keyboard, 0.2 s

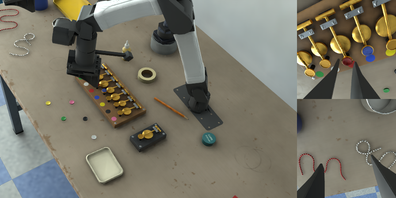R -342 842 1152, 1 100 0, 51 -1 -86, 75. L -78 910 856, -10 100 0, 2 0 -100, 23. Camera 1676, 7 75 66, 100 -10 0

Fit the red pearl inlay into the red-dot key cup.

L> d2 r10 z26
